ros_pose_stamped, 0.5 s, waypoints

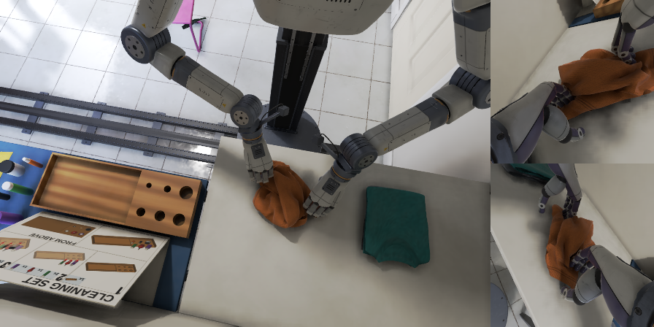R 330 -54 19, 0 0 -100, 87 49 0, 45, tips 15 17 124, 21 77 125, 4 77 125, -12 78 122, -27 79 109. L 396 121 20, 0 0 -100, -91 42 0, 60, tips 15 -9 124, 21 -84 125, 4 -84 125, -12 -85 122, -27 -87 109. Base. Camera 600 -39 893, -29 -8 -95, -19 98 -2
right_pose: {position: {x: 0.3301, y: -0.0536, z: 0.0193}, orientation: {x: 0.503, y: 0.865, z: 0.000, w: 0.000}}
right_gripper: {position: 0.0450}
right_thumb: {thumb_x: 0.0153, thumb_y: 0.0170, thumb_z: 0.1239}
right_index: {index_x: 0.0210, index_y: 0.0772, index_z: 0.1252}
right_middle: {middle_x: 0.0041, middle_y: 0.0768, middle_z: 0.1248}
right_ring: {ring_x: -0.0124, ring_y: 0.0777, ring_z: 0.1217}
right_little: {little_x: -0.0273, little_y: 0.0793, little_z: 0.1091}
left_pose: {position: {x: 0.3962, y: 0.1214, z: 0.0197}, orientation: {x: -0.537, y: 0.843, z: -0.001, w: 0.001}}
left_gripper: {position: 0.0598}
left_thumb: {thumb_x: 0.0147, thumb_y: -0.0094, thumb_z: 0.1241}
left_index: {index_x: 0.0210, index_y: -0.0842, index_z: 0.1247}
left_middle: {middle_x: 0.0041, middle_y: -0.0844, middle_z: 0.1253}
left_ring: {ring_x: -0.0124, ring_y: -0.0849, ring_z: 0.1216}
left_little: {little_x: -0.0275, little_y: -0.0868, little_z: 0.1092}
base: {forward: 0.0000, left: 0.0000, turn_left: 0.000}

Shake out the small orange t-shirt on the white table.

right_pose: {position: {x: 0.3302, y: -0.0532, z: 0.0153}, orientation: {x: 0.503, y: 0.864, z: -0.001, w: 0.000}}
right_thumb: {thumb_x: 0.0150, thumb_y: 0.0166, thumb_z: 0.1238}
right_index: {index_x: 0.0209, index_y: 0.0768, index_z: 0.1257}
right_middle: {middle_x: 0.0041, middle_y: 0.0768, middle_z: 0.1258}
right_little: {little_x: -0.0272, little_y: 0.0800, little_z: 0.1091}
left_pose: {position: {x: 0.3965, y: 0.1212, z: 0.0150}, orientation: {x: -0.537, y: 0.843, z: -0.002, w: 0.002}}
left_gripper: {position: 0.0602}
left_thumb: {thumb_x: 0.0146, thumb_y: -0.0094, thumb_z: 0.1249}
left_index: {index_x: 0.0210, index_y: -0.0845, index_z: 0.1258}
left_middle: {middle_x: 0.0041, middle_y: -0.0842, middle_z: 0.1248}
left_ring: {ring_x: -0.0125, ring_y: -0.0856, ring_z: 0.1216}
left_little: {little_x: -0.0275, little_y: -0.0869, little_z: 0.1091}
base: {forward: 0.0000, left: -0.0001, turn_left: 0.000}
